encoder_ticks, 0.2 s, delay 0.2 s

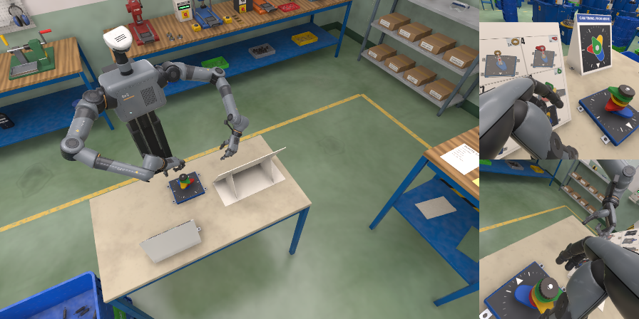R joints 71 57 -93 94 -55 44 114, 450 -33 207, -9 -2 -100, -10 99 -1, 80, tips 16 -2 123, 28 95 125, 6 95 124, -13 40 66. L joints 12 69 -27 99 112 -52 -6, 488 268 172, -36 -57 -74, -90 41 12, 43, tips 17 -6 123, 27 -87 125, 6 -43 75, -13 -40 67. Torso joints 819. Base. Camera 1440 -241 1415, -53 35 -77, 59 81 -4
2855,2695,991,3122,1423,2550,3343,80,16,-2,123,28,95,125,6,95,124,-13,40,66,2183,2835,1739,3174,3325,1455,1978,43,17,-6,123,27,-87,125,6,-43,75,-13,-40,67,819,0,0,2048

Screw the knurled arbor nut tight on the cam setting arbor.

2872,2804,965,3219,1421,2496,3523,81,17,-2,123,28,95,125,6,95,124,-13,41,66,2183,2837,1739,3176,3324,1456,1981,42,17,-5,123,28,-87,125,6,-43,75,-13,-40,67,819,0,0,2048
